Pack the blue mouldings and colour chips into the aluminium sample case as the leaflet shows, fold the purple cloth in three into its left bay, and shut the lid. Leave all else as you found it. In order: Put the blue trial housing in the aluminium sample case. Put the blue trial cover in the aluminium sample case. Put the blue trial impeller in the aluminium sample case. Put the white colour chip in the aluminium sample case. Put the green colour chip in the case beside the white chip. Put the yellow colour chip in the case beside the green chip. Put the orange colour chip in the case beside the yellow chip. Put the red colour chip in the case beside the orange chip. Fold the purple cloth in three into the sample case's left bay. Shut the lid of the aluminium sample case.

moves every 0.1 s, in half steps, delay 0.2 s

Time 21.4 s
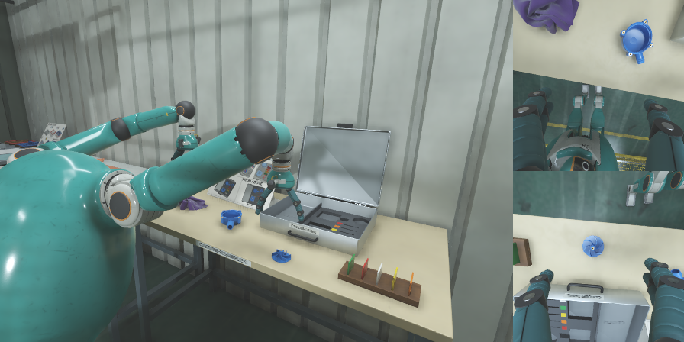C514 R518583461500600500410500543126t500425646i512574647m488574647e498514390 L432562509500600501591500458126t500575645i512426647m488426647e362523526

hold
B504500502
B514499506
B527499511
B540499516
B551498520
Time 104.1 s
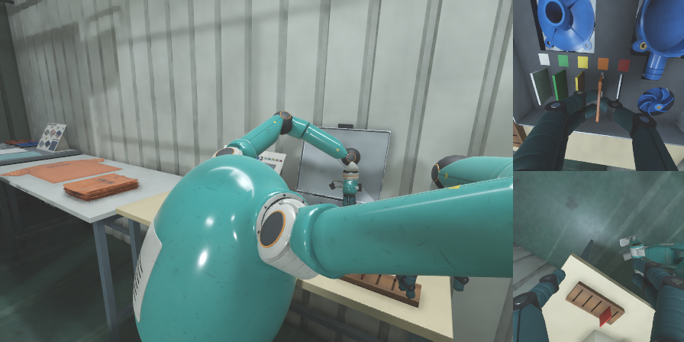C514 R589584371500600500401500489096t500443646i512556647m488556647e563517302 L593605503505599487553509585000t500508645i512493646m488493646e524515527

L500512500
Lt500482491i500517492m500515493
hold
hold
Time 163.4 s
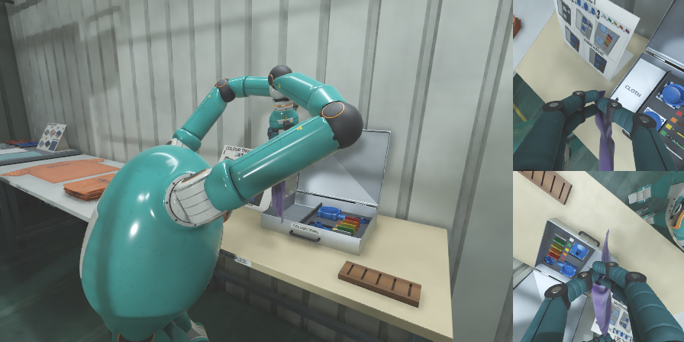C514 R523535468513597522401514495000t500494646i512500645m488507647e540506391 L519535527475588541597525504000t500506643i512493645m488493645e467484537

hold
hold
hold
hold
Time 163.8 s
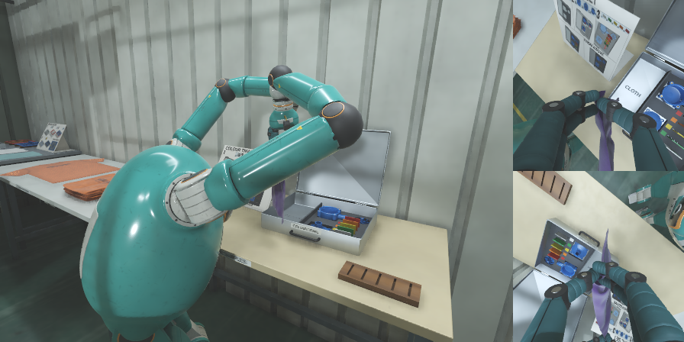C514 R523535468513597522401514495000t500494646i512500645m488507647e540506391 L519535527475588541597525504000t500506643i512493645m488493645e467484537

hold
hold
hold
hold
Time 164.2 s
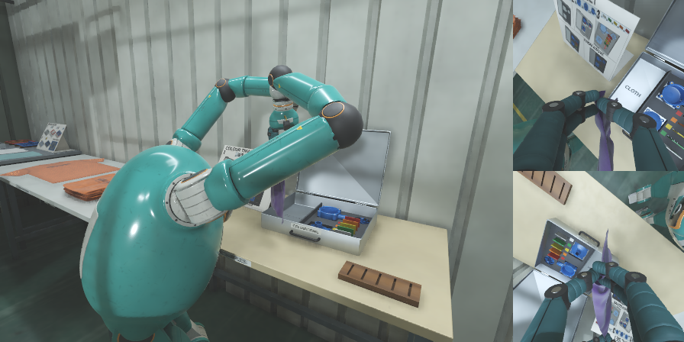C514 R523535468513597522401514495000t500494646i512500645m488507647e540506391 L519535527475588541597525504000t500506643i512493645m488493645e467484537

R500500530500512500500 L523500525500512500500
R502500562500524500500 L547500549500524500500
R502500576500528500500 L556502561500526500500
R502500574500528500500 L556500559500526500500
R502500572500526498500 L555500555502528498500
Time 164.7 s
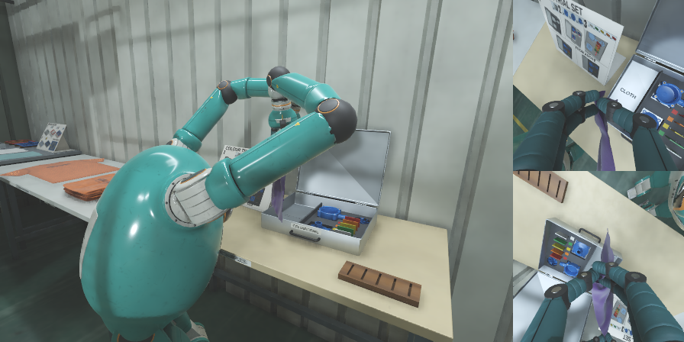C514 R523535479515597519401513509000t500494646i512500645m488507647e538504401 L527535535481588544596526491000t500506643i512493645m488493645e470487539

R500500570500526498500 L553500555502528498500
R500500572502528500500 L553500557502528500500
R502500572502528500500 L553500557500528500500e516516501
R504500572500526498500 L555500557500528498500e516516501
